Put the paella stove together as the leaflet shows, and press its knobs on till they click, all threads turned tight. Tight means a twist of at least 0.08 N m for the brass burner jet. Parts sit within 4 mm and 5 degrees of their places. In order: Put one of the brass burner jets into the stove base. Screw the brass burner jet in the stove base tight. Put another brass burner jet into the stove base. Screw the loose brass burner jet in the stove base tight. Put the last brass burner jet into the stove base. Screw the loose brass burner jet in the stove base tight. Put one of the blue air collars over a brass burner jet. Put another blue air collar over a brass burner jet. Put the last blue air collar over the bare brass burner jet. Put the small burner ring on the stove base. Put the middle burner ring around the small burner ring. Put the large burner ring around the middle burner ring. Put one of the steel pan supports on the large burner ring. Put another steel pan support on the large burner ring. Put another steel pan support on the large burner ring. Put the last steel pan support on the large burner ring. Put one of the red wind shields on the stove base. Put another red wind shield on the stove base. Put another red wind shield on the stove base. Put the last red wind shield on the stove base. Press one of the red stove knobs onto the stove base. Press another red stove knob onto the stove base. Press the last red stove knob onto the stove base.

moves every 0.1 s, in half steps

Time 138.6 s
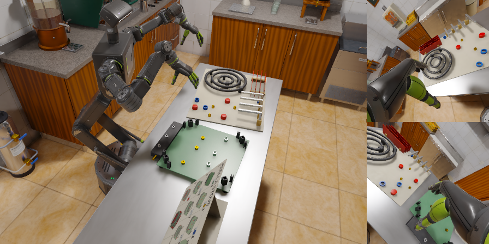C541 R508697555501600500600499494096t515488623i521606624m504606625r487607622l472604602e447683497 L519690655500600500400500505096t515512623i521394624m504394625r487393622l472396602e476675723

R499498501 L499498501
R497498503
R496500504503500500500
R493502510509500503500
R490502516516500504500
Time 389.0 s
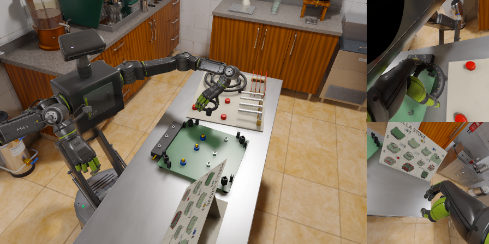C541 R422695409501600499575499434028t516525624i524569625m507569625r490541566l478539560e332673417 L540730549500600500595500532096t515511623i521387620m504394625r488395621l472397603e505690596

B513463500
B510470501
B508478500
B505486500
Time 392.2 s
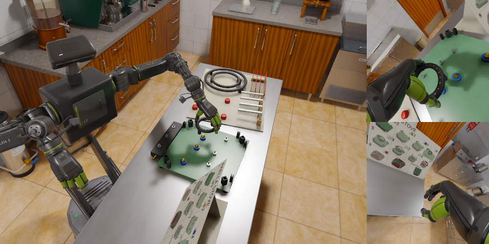C541 R417695395500600499575499434028t516525624i524569625m507569625r490541566l478539560e326673402 L535730510501600500417501555096t516511623i521387620m504395626r487395622l472397603e493690597

L500496477500426500500e530478437
L500498477500426500500e531482427
L500498477500426500500e529482417
L498500476500428500500e525482416
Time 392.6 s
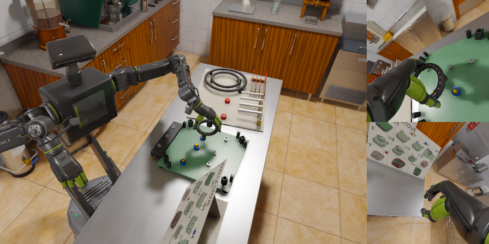C541 R417695395500600499575499434028t516525624i524569625m507569625r490541566l478539560e326673402 L536731505501600499400501504096t516511623i521387620m504395626r487395622l472397603e499686582

L499498475500428500500e521482409
L499498475501426501500
L499500475501426501500
L498502473500428500500e502480408
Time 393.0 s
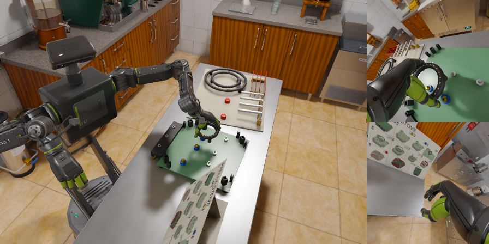C541 R417695395500600499575499434028t516525624i524569625m507569625r490541566l478539560e326674402 L536731499500600500413500451096t516511623i521387620m504395626r487395622l472397603e502684562

L499504475500428500500e494464405
L499506475500428500500e487464404
L499512475500428500500e481474404
L501516479500432500500e480488411
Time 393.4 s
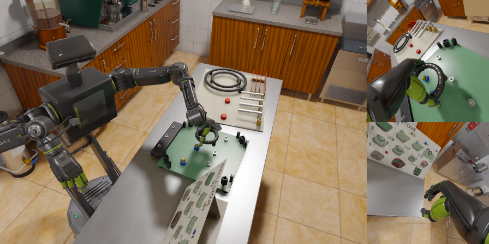C541 R417695395500600499575499434028t516525624i524569625m507569625r490541566l478539560e326673402 L536734493500600500450500413096t516511623i521387620m504395626r487395622l472397603e500677543

L502520483499438499500e483506425
L501528490499460499500
L498530496500480500500
L499518501
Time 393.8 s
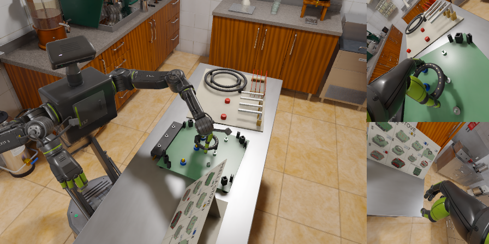C541 R417695395500600499575499434028t516525624i524569625m507569625r490541566l478539560e326673402 L537740490500600500481500402096t516511623i521387620m504395626r487395622l472397603e498680532

hold
hold
hold
hold
hold
